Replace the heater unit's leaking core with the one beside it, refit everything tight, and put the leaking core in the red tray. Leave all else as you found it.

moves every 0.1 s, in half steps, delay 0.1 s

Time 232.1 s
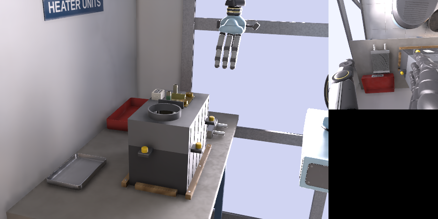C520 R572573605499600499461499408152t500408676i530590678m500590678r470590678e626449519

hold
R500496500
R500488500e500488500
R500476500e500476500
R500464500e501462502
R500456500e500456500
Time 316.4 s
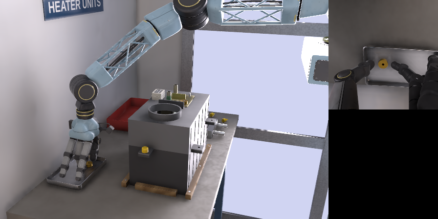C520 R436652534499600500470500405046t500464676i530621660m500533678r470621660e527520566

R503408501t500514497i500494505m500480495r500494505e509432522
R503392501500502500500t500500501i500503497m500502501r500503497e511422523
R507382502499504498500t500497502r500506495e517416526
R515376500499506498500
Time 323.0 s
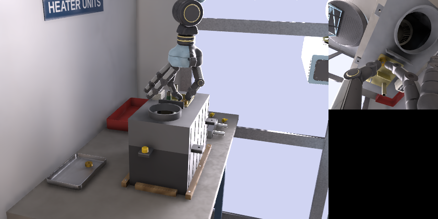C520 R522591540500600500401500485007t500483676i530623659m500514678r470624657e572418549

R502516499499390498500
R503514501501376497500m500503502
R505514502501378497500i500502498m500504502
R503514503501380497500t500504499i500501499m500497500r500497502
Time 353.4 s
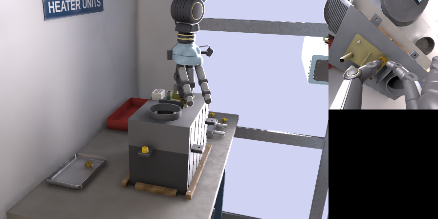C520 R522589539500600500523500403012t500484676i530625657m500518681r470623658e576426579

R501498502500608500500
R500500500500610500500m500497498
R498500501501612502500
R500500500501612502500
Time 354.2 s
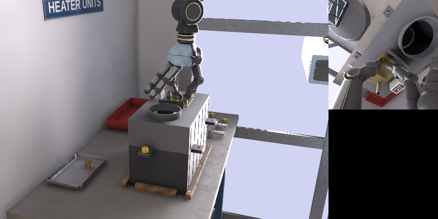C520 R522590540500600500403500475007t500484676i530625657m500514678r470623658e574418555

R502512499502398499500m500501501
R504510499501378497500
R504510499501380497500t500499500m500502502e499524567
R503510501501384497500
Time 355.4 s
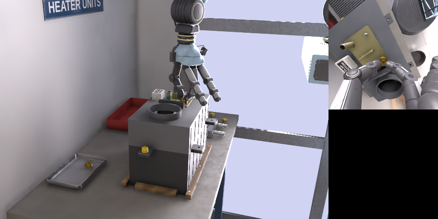C520 R522589539500600500565500424009t500483676i530625657m500515679r470623658e576429584

R500494500501598502500
R500496500501606502500m500499499
R501498502501606502500m500498498
R500498500500608500500m500497498
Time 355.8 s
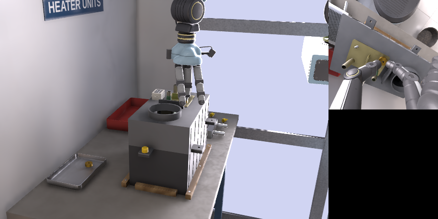C520 R523589539500600500505500400010t500483676i530625657m500517679r470623658e576424576

R498498501500610500500
R500498500498612501500
R501500502499612503500
R501502502500614500500
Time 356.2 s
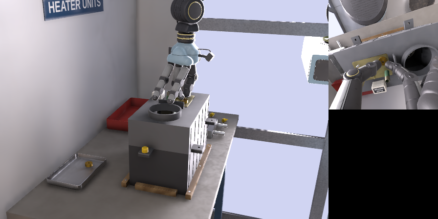C520 R522589539500600500433500426008t500483676i530625657m500515678r470623658e575420564

R500506500500614500500
R500506500500586500500e492496462
R501504502501542502500
hold
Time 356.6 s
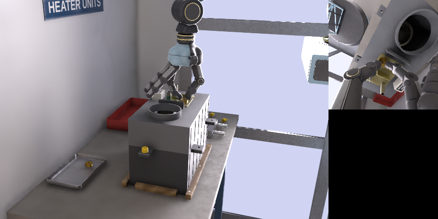C520 R522590540500600500401500485008t500483676i530625657m500515678r470623658e573418553

R500500500500500500500
hold
hold
R500506500500450500500
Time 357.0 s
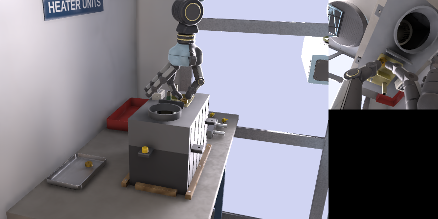C520 R522590540500600500401500486008t500483676i530625657m500515678r470623658e573418553

R501510497500400500500
R500510500502378499500
R501508502501382497500
R500508500501384497500e501524566
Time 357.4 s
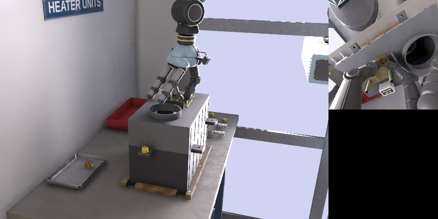C520 R522590539500600500429500430008t500483676i530625657m500514678r470623658e573420559

R501506502499386498500e504526569
R501506502500390500500t500501500
R500508500500392500500m500500501
R500506500499394498500e501530562
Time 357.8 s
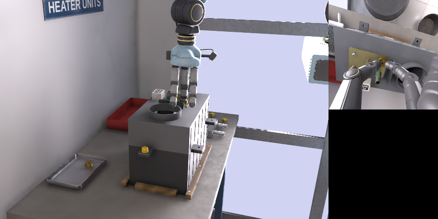C520 R523590539500600500499500400008t500483675i530625657m500515677r470623658e575424572

R499504503499398498500t500501501
R499500503500400500500e506530558
R500498500500422500500t500500501m500500501
R500500500502460499500
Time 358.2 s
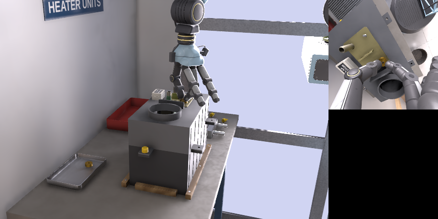C520 R523590539500600500565500424008t500484676i530625657m500515678r470623658e576429584

hold
R500500500500500500500
R500500500t500499500
hold
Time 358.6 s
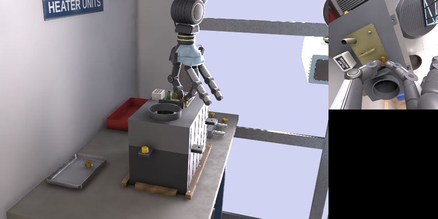C520 R523590539500600500572500431008t500484676i530625657m500515679r470623658e576430586

hold
R500498500500522500500t500499499m500500499
R498496501500544500500t500495499m500505499
R500496500501556502500t500492500m500508500
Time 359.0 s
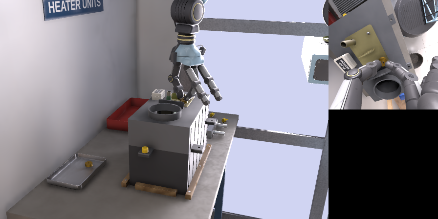C520 R523589539500600500565500424009t500483676i530625657m500515678r470623658e576430586

R499498498501552502500t500490500m500511500
R500500500500544500500t500489500m500511500
R500502500500534500500t500491500m500509500
R501506502500524500500
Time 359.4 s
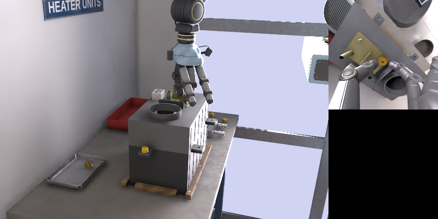C520 R522589539500600500536500407032t500472676i530625657m500527678r470623658e576426579

R500506500500516500500
R501506502t500498500
R500508500
R500508500500500500500
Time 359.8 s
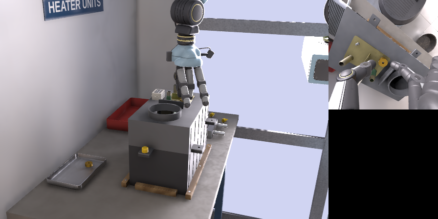C520 R522590540500600500526500403040t500468676i530625657m500531678r470623658e575426577

R499510498
R500510500
R500510500e494508507
R500506500
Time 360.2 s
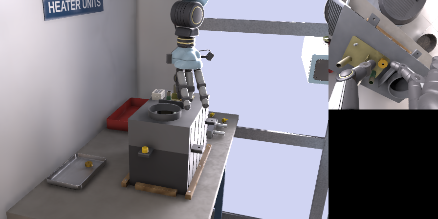C520 R522592539500600500526500403040t500467676i530625657m500531678r470623658e573427577

hold
hold
Rt500502500m500498500
Rt500505500m500495500
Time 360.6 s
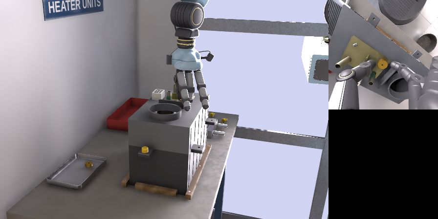C520 R522593539500600500526500403040t500467676i530625657m500531678r470623658e573428578

Rt500505500m500495500
Rt500505500m500494500
Rt500505500m500494500
Rt500505500m500494500
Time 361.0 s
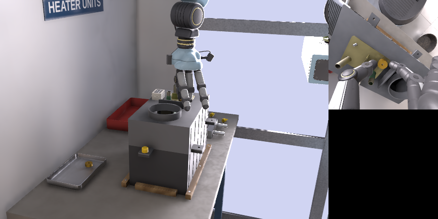C520 R522593539500600500526500404030t500472676i530625657m500526678r470623658e573428578

Rt500505500m500494500
Rt500499500m500498500
Rt500504498i500498501m500492497r500500499
Rt500509497i500495505m500486495r500497503
R500500500500496500500t500513496i500493506m500482493r500493506
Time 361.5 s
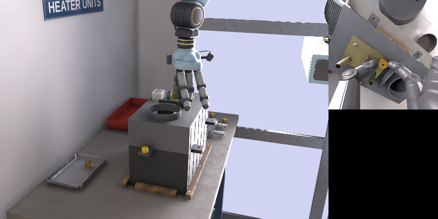C520 R522593539500600500526500403025t500474676i530624658m500522679r470623659e573428578

R500500500500476500500t500510497i500492506m500485495r500492506
R500500500500460500500t500506498i500492506m500491497r500491507
R500498500500466500500t500505498i500492506m500492497
R500496500t500506498i500492505m500490496r500494504
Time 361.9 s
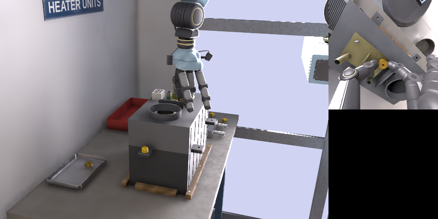C520 R522593539500600500540500408022t500476676i530615665m500521678r470613666e573429580

R500496500t500508497i500492505m500487495r500497502
R500496500t500506498i500492505m500489496r500498501
Rt500504499i500492505m500492498r500498501
Ri500493504
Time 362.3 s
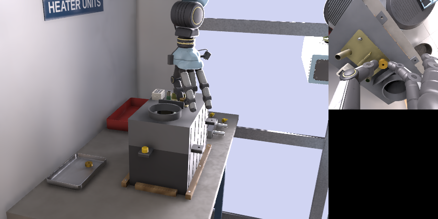C520 R522592539500600500546500411022t500476676i530606671m500521678r470608670e574429581

Ri500496502r500497502
R500496500m500492497r500497502
R500484500
R500470500i500499500r500499500
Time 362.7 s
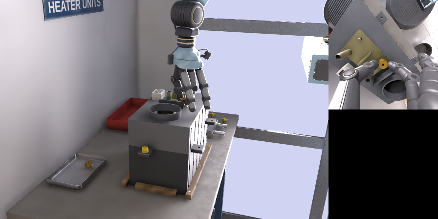C520 R522592539500600500546500411023t500475676i530599675m500522678r470605672e574429581

R497448499500502500500
R490432497500504500500
R462426491500510500500t500506498i500499500m500491497r500497501
R429436485500518500500t500507498i500498501m500490497r500495502
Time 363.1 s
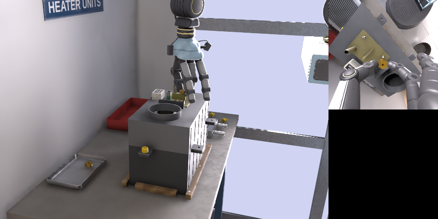C520 R522583539500600500545500411023t500475676i530598675m500521678r470604672e580424581

R402468476499524498500t500508497m500488496r500495503e463524493
R392500472499528498500t500509497i500498501m500486495r500495502e434546490
R390524472500528500500t500510496m500484494e419558485
R391536474501528502500t500511496m500483493r500497501
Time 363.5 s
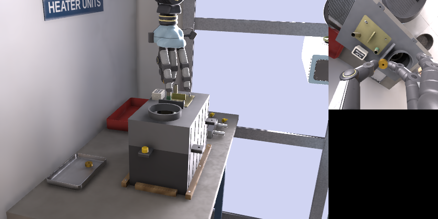C520 R504575535501600500531500405022t500476676i530596676m500521678r470598675e575427579

R393544474501528502500
R395550475501528502500
R398554476501526502500
R401558477501526504500
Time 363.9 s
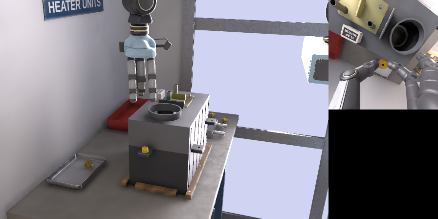C520 R483583530501600500511500401021t500476675i530595676m500521678r470595676e558440574

R402562476501526504500
R405568477501524504500
R410574480501522502500
R415578480501522502500
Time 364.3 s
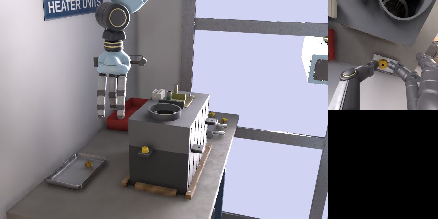C520 R463595525501600500493500400021t500476675i530595676m500521678r470595676e543456566

R422586483501520504500e446600466
R426592482500518504500e452602465
R437600486500516504500e456604466
R445602487501514504500e462604463
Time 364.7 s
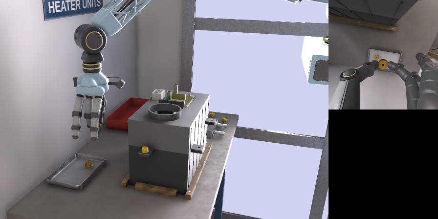C520 R446612521502600500479500402021t500476675i530595676m500521678r470595676e532477559

R459610488501512504500e469602465
R467612494501508502500
R478608498
R487600499501502502500
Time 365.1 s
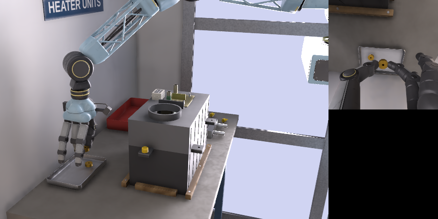C520 R437633519502600500470500404021t500476675i530595676m500521678r470595676e525499551

R496580500
R500558500
R501540502
R500532500t500509497i500499501m500486495r500499501
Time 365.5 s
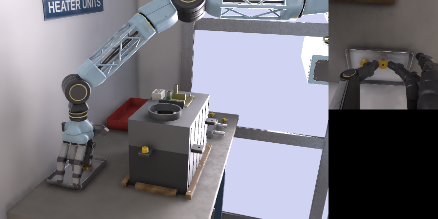C520 R435650519502600500469501405021t500476675i530595676m500521678r470595676e523513548

R500520500t500507498m500488496
hold
Ri500499500r500499500
Rt500509497m500486495
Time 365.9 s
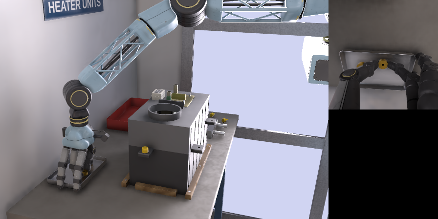C520 R435654519501600500469500405022t500476675i530595676m500521677r470595676e523516547

Rt500510497m500485495
Rt500505499m500492498
Rt500499500i500500501m500499500
Rm500501500
hold
Rt500499500i500499500m500501500
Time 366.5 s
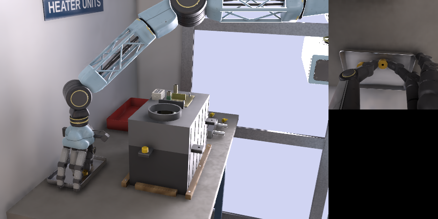C520 R435654519501600500469500405024t500474676i530596676m500521677r470595676e523516547

Ri500501499m500502500
Rt500495500m500506500r500501500
Rt500493500i500515491m500509501r500514493
Rt500491500i500517490m500509501r500522487
R503504501t500492501i500519488m500509502r500519488
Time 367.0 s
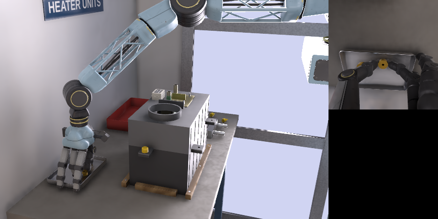C520 R435654519501600500469501405030t500472675i530600674m500525677r470599674e523516547

R503496501t500494501i500514490m500509502r500515489
R502482499t500498501i500512491m500506502r500511491
R502458499500502500500t500502500i500507494m500497500r500506495
R503430501t500508498i500498502m500486497r500497502
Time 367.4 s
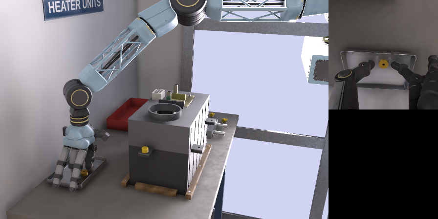C520 R435653519501600500469500405045t500465676i530621660m500533678r470621660e523515547

R509408505498510501500t500501500i500502498m500498500r500501499e510418526
R522396511498524501500t500501500e516398530
R537390518498542501500i500502498r500504497e526380533
R549392521498554501500i500504496m500502500
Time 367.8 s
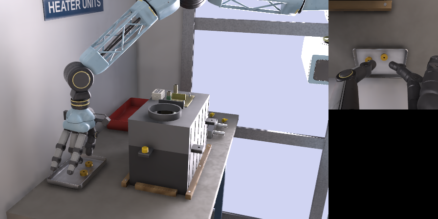C520 R437636520500600500462500407036t500468675i530622659m500527678r470623658e525499551

R560398526498564501500
R567404529497572499500
R574408529497578499500
R577412532498584501500
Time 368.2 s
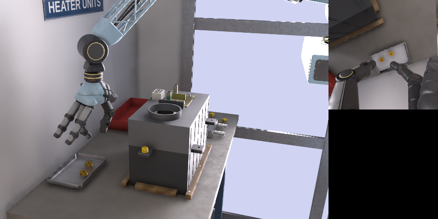C520 R449616524498600499427498431038t500468676i530622660m500529678r470625657e533472555

R580416533498586501500
R582418534498588501500
R585420535498590501500
R586422537500594500500
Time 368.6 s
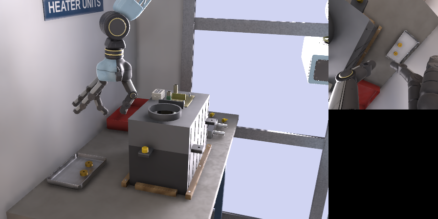C520 R465599531496600499401496484038t500468676i530622660m500529678r470625657e545447552

R588426536500594500500e573406467
R589430536500596500500e575414466
R590432537501596502500
R592436537501598502500
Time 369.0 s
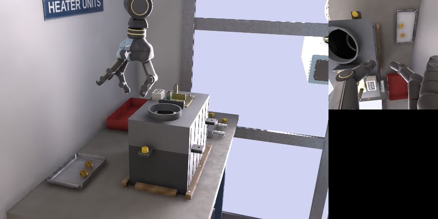C520 R482584538496600502413495548038t500468676i530622660m500529678r470625657e560427546

R591442535502598499500
R590452537502598499500
R589466536502596499500
R589484536502596499500
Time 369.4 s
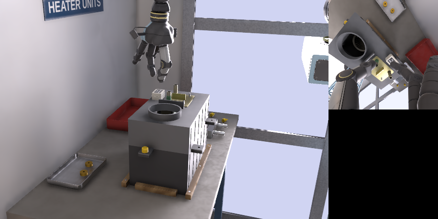C520 R501572545497600505463494593038t500468676i530622660m500529678r470625657e576414537

R582516532501586497500
R562556527501568497500
R539574517503544497500
R518564508503520497500
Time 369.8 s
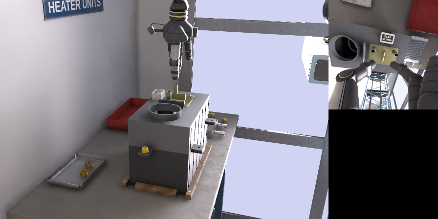C520 R517574552501600506522494597038t500468676i530622660m500529678r470625657e580410531

R505536502502506499500
R503514501
hold
R500500500
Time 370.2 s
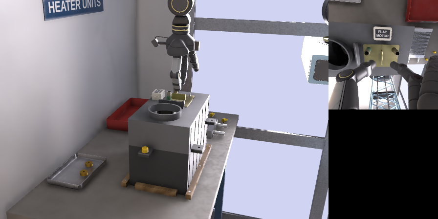C520 R519583553503600507532492595038t500468676i530622660m500529678r470625657e574415530

hold
R500502500t500501500i500503497m500499500
R500508500t500504500m500495500
R497514499e489508511
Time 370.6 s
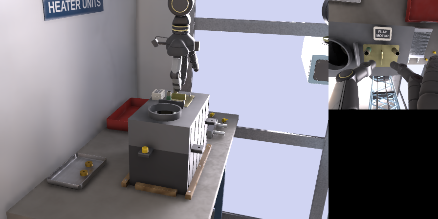C520 R519583553503600507531492595038t500468676i530622660m500529678r470625657e574415530

R497524499t500504500m500495500e483512511
R498528501t500504500m500496500e480516508
R500532500498498501500t500504500m500497500e475518503
R499530498t500501500e477518503
